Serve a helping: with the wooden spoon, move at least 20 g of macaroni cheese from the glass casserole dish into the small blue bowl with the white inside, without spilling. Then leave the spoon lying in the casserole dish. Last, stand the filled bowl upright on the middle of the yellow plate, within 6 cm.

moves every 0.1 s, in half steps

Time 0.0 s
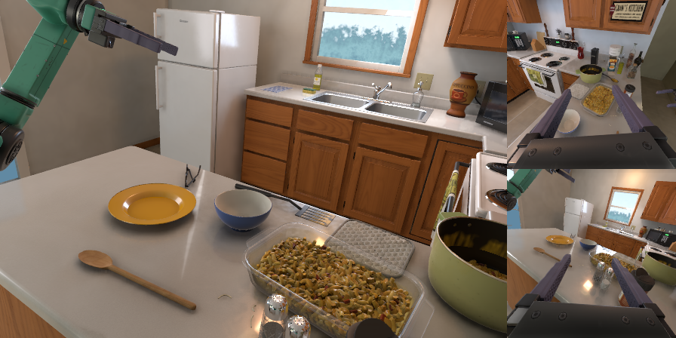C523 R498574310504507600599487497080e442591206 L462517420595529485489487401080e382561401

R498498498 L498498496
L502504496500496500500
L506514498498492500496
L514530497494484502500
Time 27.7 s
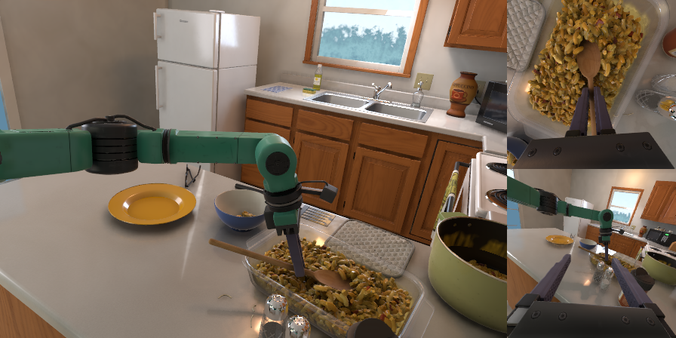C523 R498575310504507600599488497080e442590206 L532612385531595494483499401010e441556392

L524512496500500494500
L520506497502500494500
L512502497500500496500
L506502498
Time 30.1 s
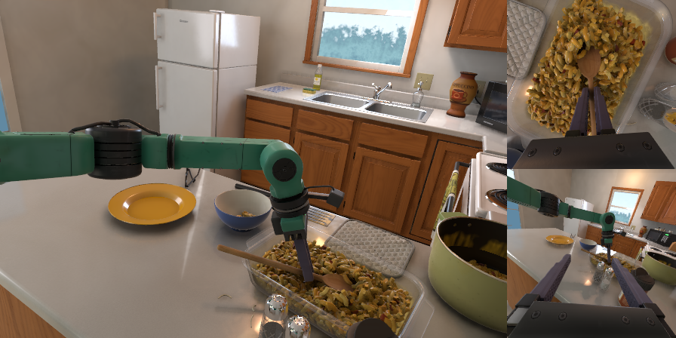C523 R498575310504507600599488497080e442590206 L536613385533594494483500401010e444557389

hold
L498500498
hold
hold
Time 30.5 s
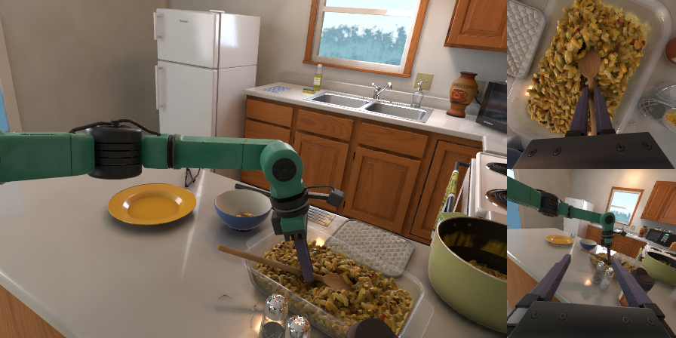C523 R498575310504507600599488497080e442590206 L536614385533594494483500401010e444557389

hold
hold
hold
hold
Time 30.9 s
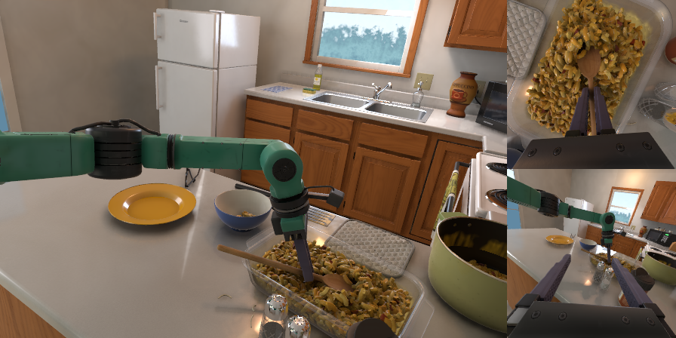C523 R498575310504507600599488497080e442590206 L536613385533594494483500401010e444557389

hold
hold
hold
hold
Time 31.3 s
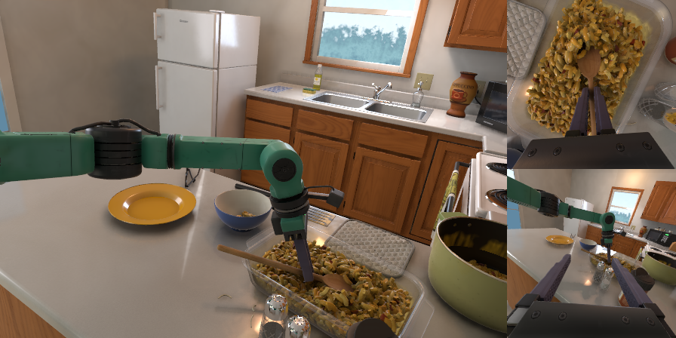C523 R498575310504507600599488497080e442590206 L536613385533594494483500401010e444557389

hold
hold
hold
hold
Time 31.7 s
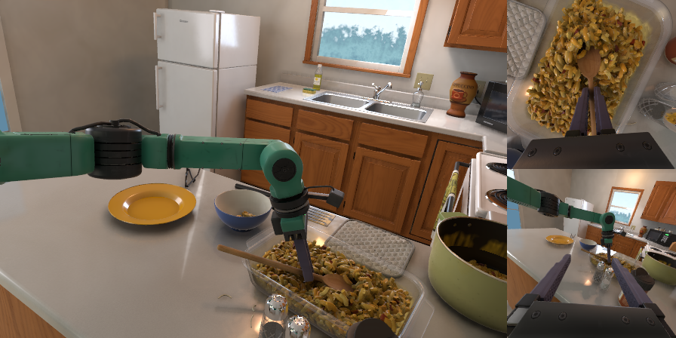C523 R498575310504507600599488497080e442590206 L536613385533594494483500401010e444557389

hold
hold
hold
hold
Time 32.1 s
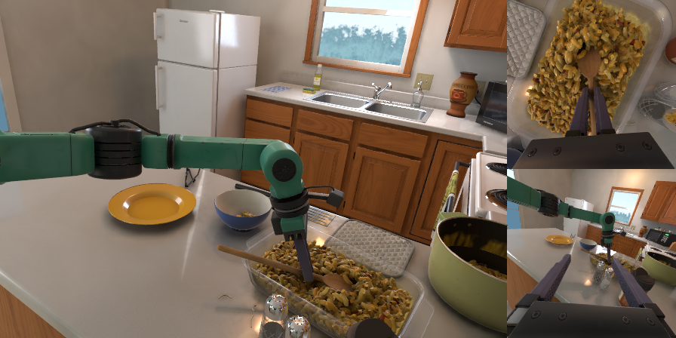C523 R498575310504507600599488497080e442590206 L536613385533594494483500401010e444557389

hold
hold
L498500498500500498523
hold
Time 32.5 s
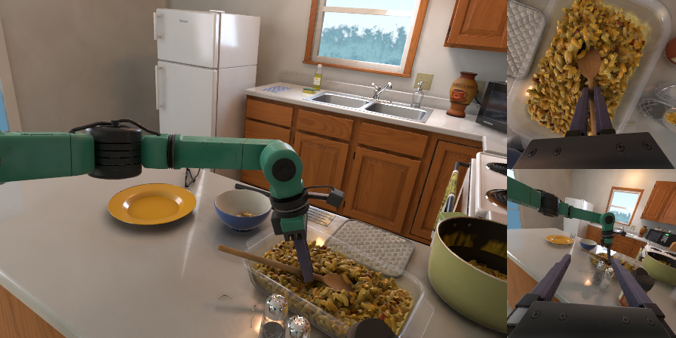C523 R498575310504507600599488497080e442590206 L536613385534594494483500401013e444557389

hold
hold
L498492500
L498480500
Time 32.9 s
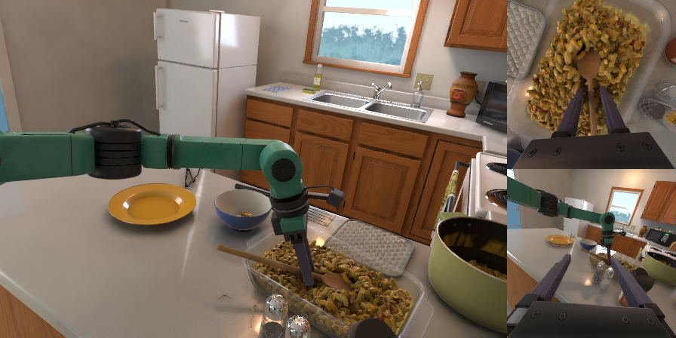C523 R498575310504507600599488497080e442590206 L536613385534594494483500401033e443557389

L494462502
L490440507502500500500
L477432519506498502504
L453446545510498501500
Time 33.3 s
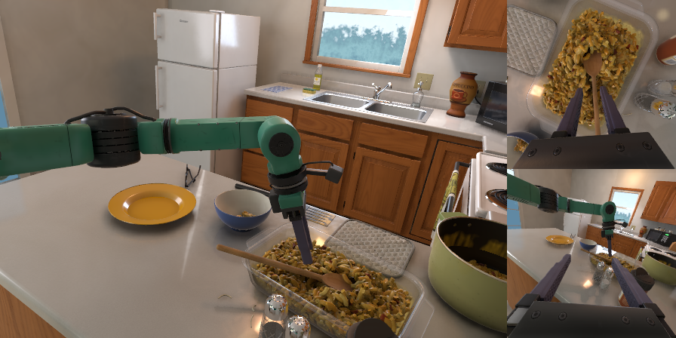C523 R498575310504507600599488497080e442590206 L533601388534594497484503401033e442552392

L434468566514500501505
L423486577516500503500
L421498579516498503506
L423502579516498503500
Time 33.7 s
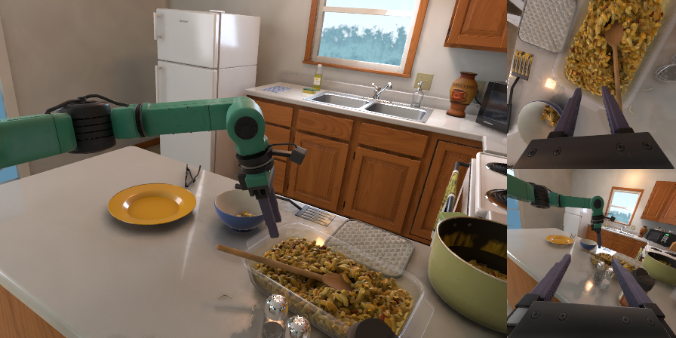C523 R498574310504507600599488497080e442590206 L517599404533594509485514402039e428550401

L423502579516500505500
L423502577518500505500
L426504573516498503500
L434512566514498503500
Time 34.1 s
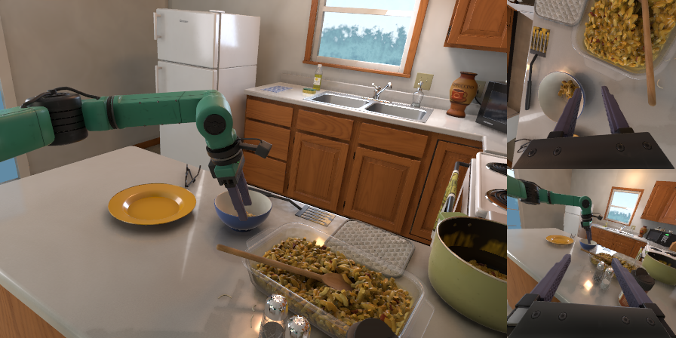C523 R498575310504507600599488497080e442590206 L502600421531593520485526405039e413549405

L447518551512500503500
L470524528
L487522511
L496512502
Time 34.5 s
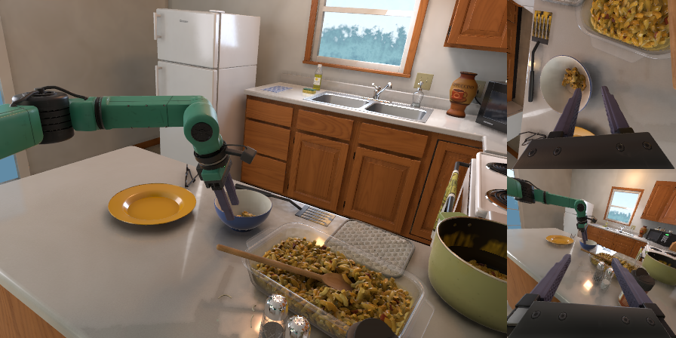C523 R498575310504507600599488497080e442590206 L496605427530592524484530406039e406549406

hold
L498498498
hold
hold
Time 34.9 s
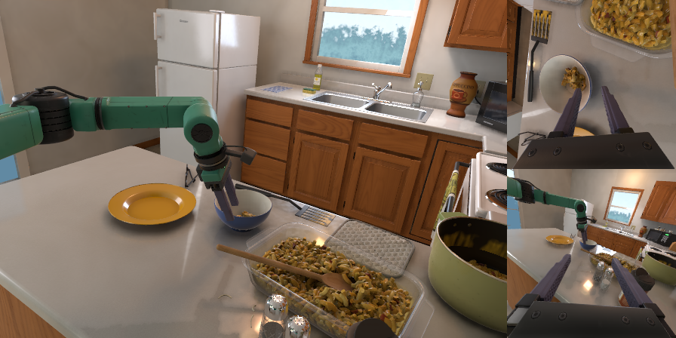C523 R498574310504507600599488497080e442590206 L496605427530592524484530406039e406549406

hold
hold
hold
L500498496
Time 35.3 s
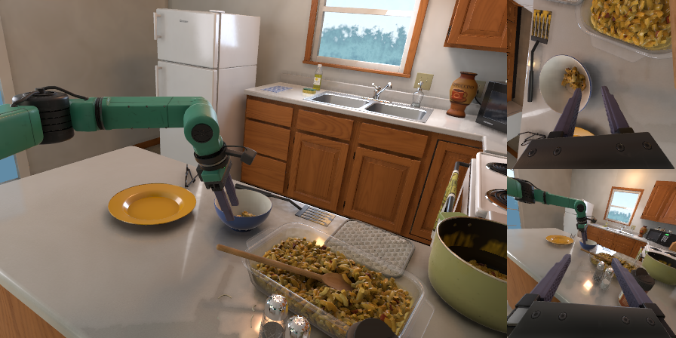C523 R498575310504507600599488497080e442590206 L496605427530592524484530406039e406549406

hold
hold
hold
hold
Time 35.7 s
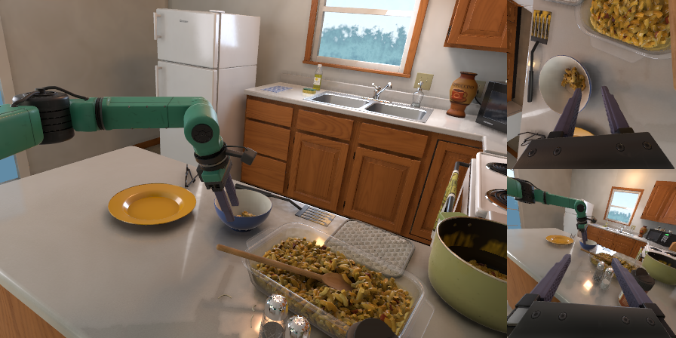C523 R498575310504507600599488497080e442590206 L496605427530592524484530406039e406549406

hold
hold
hold
hold
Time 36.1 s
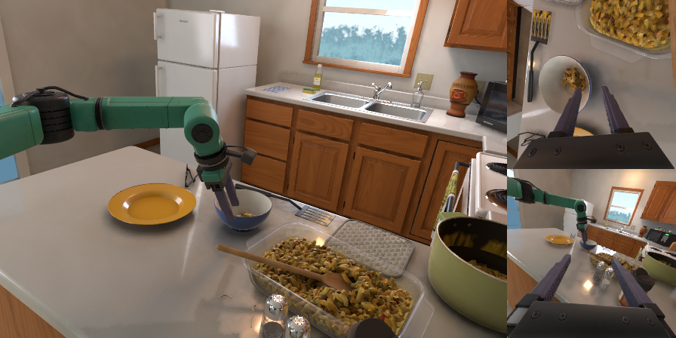C523 R498575310504507600599488497080e442590206 L496605427530592524484530406039e406549406

L502510502
L506522506502500500497
L510534507
L513540509
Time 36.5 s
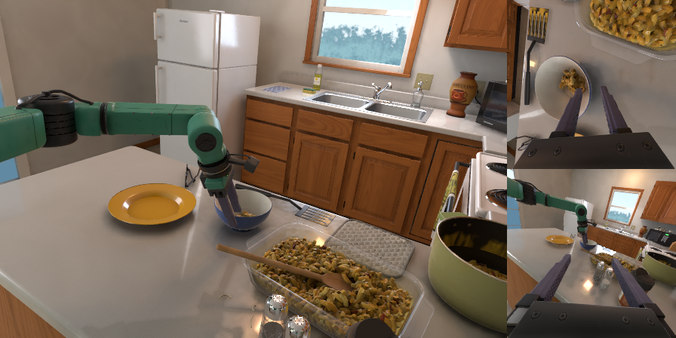C523 R498575310504507600599488497080e442590206 L498611428530592525484530406036e408550406

L511538509
L508528507
L502514504
hold
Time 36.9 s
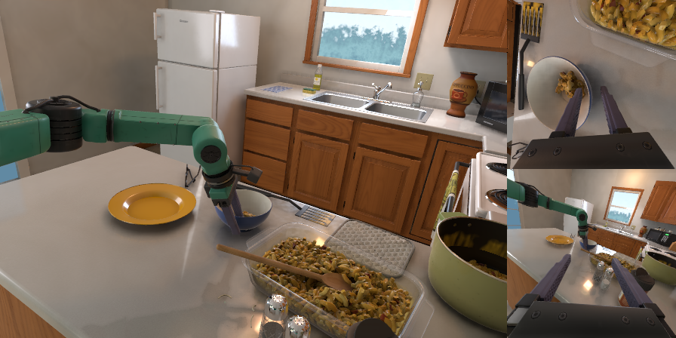C523 R498575310504507600599488497080e442590206 L500616430530592525484530406036e411552405

L498498498500500498497
hold
hold
L498498498500500500467
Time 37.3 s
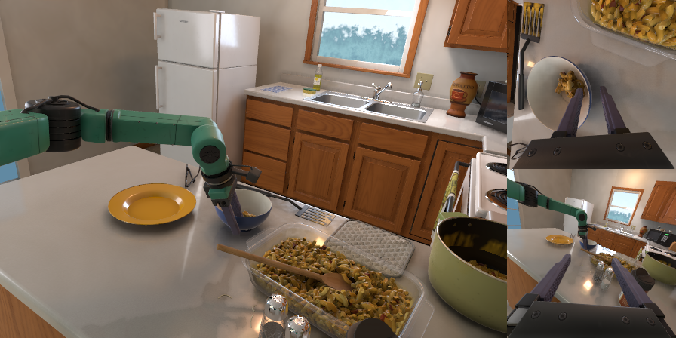C523 R498575310504507600599488497080e442590206 L500616430530592524484530406018e410552406

hold
hold
hold
L498496500
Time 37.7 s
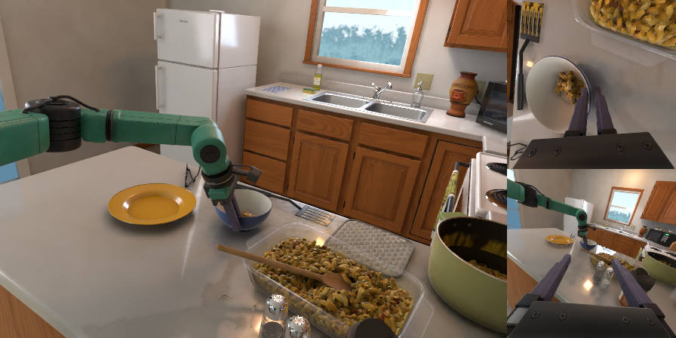C523 R498575310504507600599488497080e442590206 L500616430530592524484530406012e410552406

L498486498
L500472498
L500454498
L498442496
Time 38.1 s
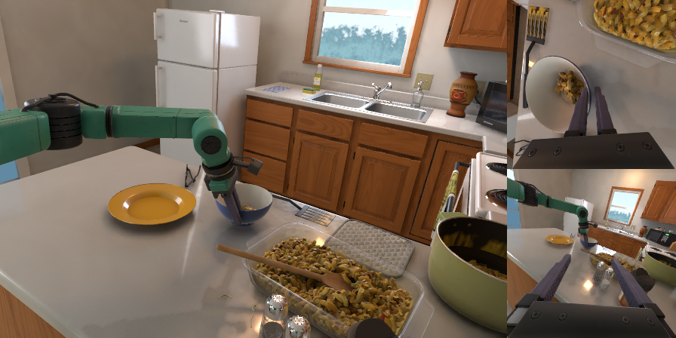C523 R498575311504507600599488497080e442590206 L500610430530592524484529406012e410551406

L498448496
L498462498
L498480498
L500490500
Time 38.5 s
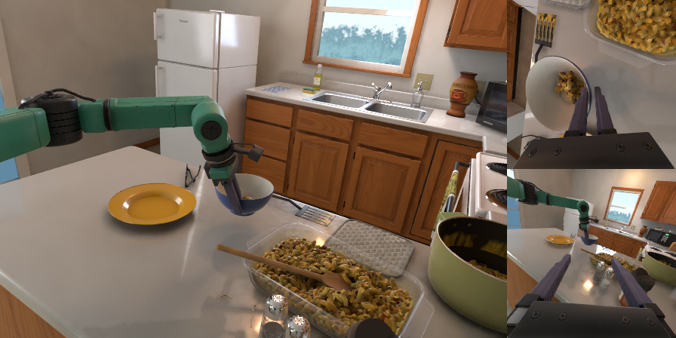C523 R498575310504507600599488497080e442590206 L500604430530592524484529406012e410550406

hold
L498494498
hold
L498494496504500500500
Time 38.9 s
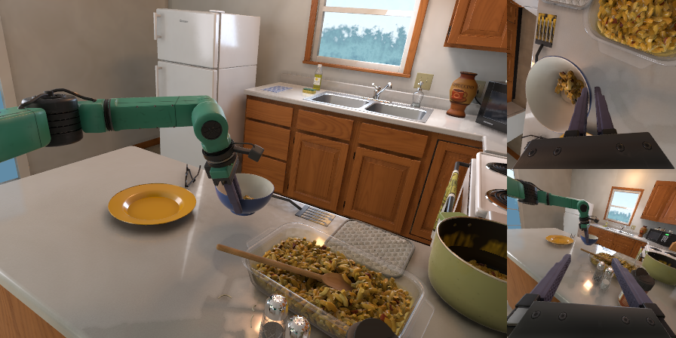C523 R498575311504507600599488497080e442590206 L500604430530592524484529406012e410550406

hold
hold
hold
hold
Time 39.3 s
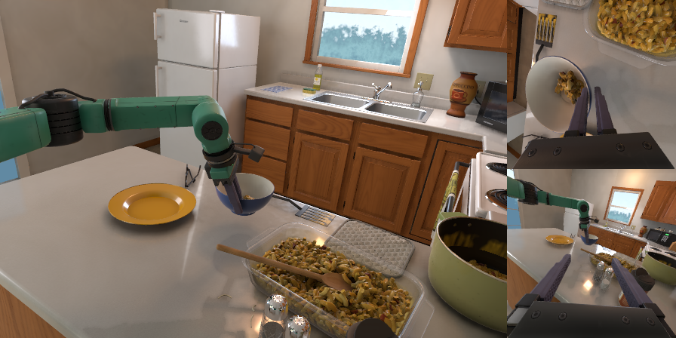C523 R498575311504507600599488497080e442590206 L500604430530592524484530406012e410550406

hold
hold
hold
hold
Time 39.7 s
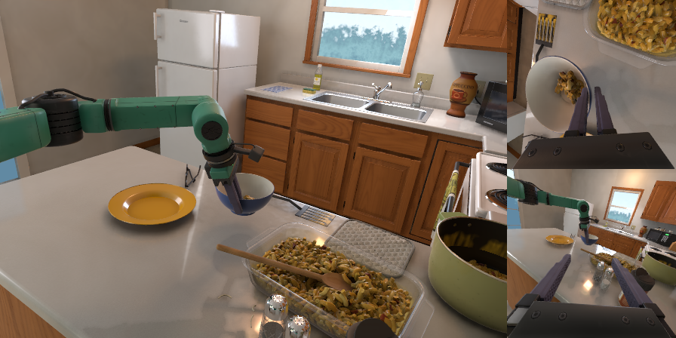C523 R498575311504507600599488497080e442590206 L500604430530592524484530406012e410550406

L486494501502496500500
L472494502502494500500
L450494507502490498500
L435494510502486498500
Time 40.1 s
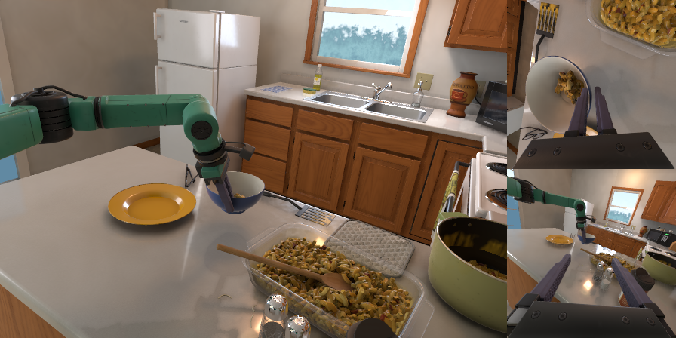C523 R498575311504507600599488497080e442590206 L493604431529592526490530405012e405549406

L421494513502484500500
L413494516502482502500
L411494516502482500500
L411496516500482500500e433484488
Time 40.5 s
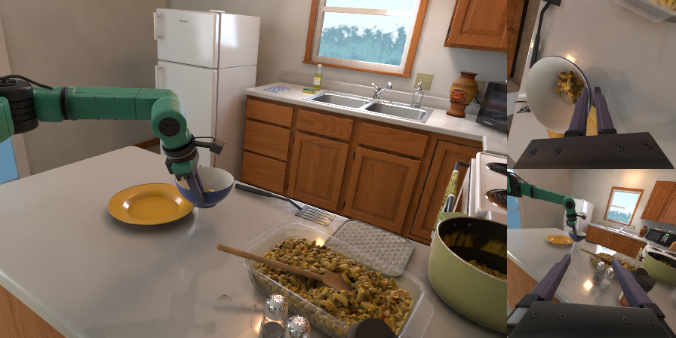C523 R498575311504507600599488497080e442590206 L475604435525592530503531405012e390545405

L411496516500482500500e435490484
L411494518502480500500
L411494518502480502500
L413500516502482502500
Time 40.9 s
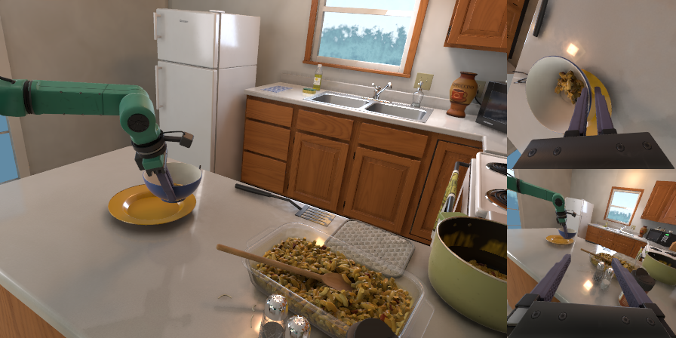C523 R498574311504507600599488497080e443591206 L456604439521592533516530406012e376542401

L429516513502486500500
L446532509502490500500
L470538506502494502500
L488534503
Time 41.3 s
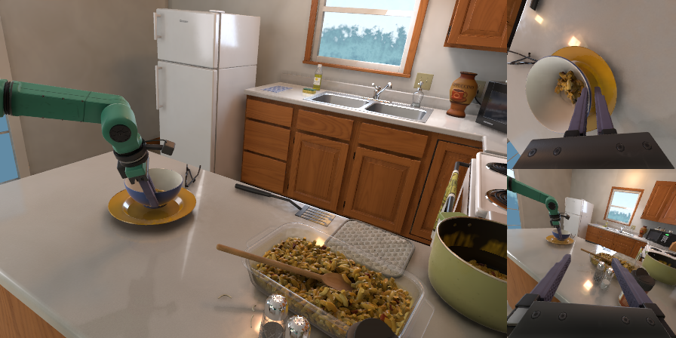C523 R498574311504507600599488497080e443591206 L446611442518592535522530407012e369540397

L498524498
L498516496
L498506496
hold
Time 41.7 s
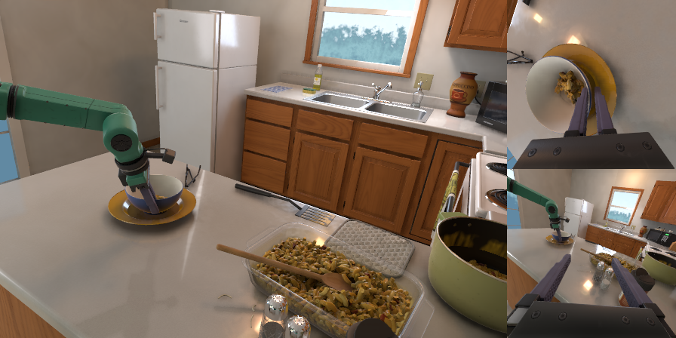C523 R498575311504507600599488497080e443591206 L447615442518592535522530407012e370540398

hold
hold
L500498498500500500525
hold
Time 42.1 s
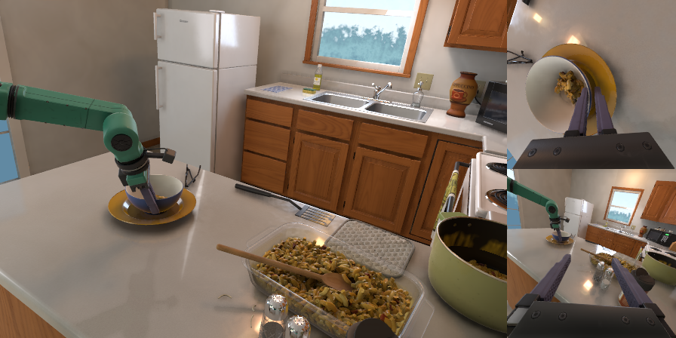C523 R498575310504507600599488497080e443591206 L447615442518592534522530407012e370540398

hold
hold
L496496498
L496488494
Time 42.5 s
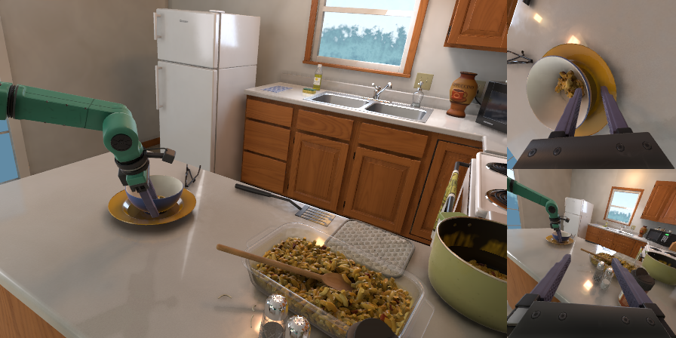C523 R498575310504507600599488497080e443591206 L447615442518592534522530407037e370540398

L493476488500500500503e490506495
L489458481e483500489
L484442473500500500504e477492483
L477434457e468490476
